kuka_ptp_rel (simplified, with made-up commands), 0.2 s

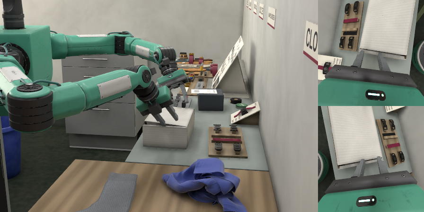R joints 79 65 -80 118 -105 54 -26, 602 -242 103, 50 40 -77, 86 -25 44, 38. L joints 88 30 -90 94 -90 50 -45, 660 -9 97, 25 -57 -78, -90 17 -41, 43. Torso joints 522. Base. Camera 512 -1534 513, 4 96 -27, 100 -4 0

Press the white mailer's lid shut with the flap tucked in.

R: PTP_REL {A1 0.88, A2 -0.11, A3 0.64, A4 0.43, A5 0.78, A6 1.44, A7 1.02}
R: GRIP(0.0)
L: PTP_REL {A1 0.53, A2 0.55, A3 0.43, A4 0.38, A5 0.59, A6 0.61, A7 -0.23}
L: GRIP(43.8)
SET_base({forward 0.3, left 0.0, turn_left -0.01})
